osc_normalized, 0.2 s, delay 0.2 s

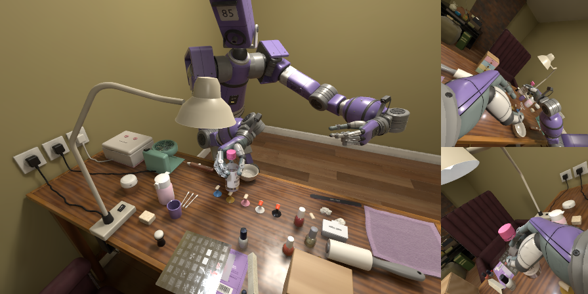R 597 -234 187, 89 -21 -41, -23 -97 0, 23, tips 16 27 123, 24 62 124, 6 68 124, -10 43 57. L 587 149 247, -64 -74 -21, -76 65 0, 22, tips 15 -21 124, 15 -72 125, 6 -43 75, -10 -40 66. Camera 1048 -423 590, -80 27 -53, 33 94 -2

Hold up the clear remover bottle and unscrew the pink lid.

[-0.034, 0.300, -0.014, -0.001, 0.000, 0.284, 0.83, 0.000, 0.000, 0.000, 0.000, 0.000, 0.000, 0.000, 0.000, 0.000, 0.000, 0.000, 0.000, 0.000, 0.001, 0.000, 0.000, 0.000, 0.000, 0.54, 0.000, 0.000, 0.000, 0.000, 0.000, 0.000, 0.000, 0.000, 0.000, 0.000, 0.000, 0.000]
